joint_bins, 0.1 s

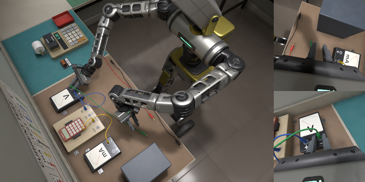R joints 73 47 -105 81 17 -36 90, 632 -308 59, 79 -8 -60, -9 -100 0, 21. L joints 95 5 -111 67 88 -104 -27, 499 124 159, -5 57 -82, 100 8 0, 22. Torso joints 463. Base. Camera 703 400 1182, -28 -37 -89, -81 59 1

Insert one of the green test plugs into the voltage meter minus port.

128 128 128 128 128 128 128 48 118 122 128 116 129 129 137 50 128 128 128 128
